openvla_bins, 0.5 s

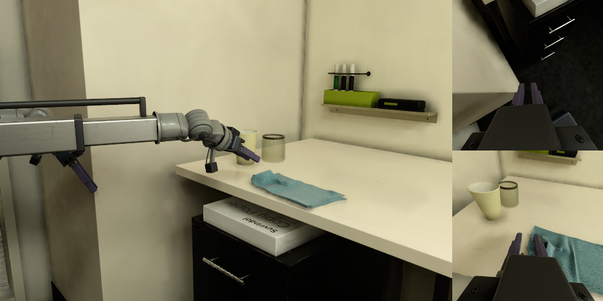R 72 20 1107, 59 34 73, 74 14 -66, 24. L -389 107 1127, 49 81 31, 25 21 -94, 13. Camera 1068, 0 -98 -22

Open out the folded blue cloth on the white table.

154 144 139 109 72 129 77 128 128 128 128 128 128 42
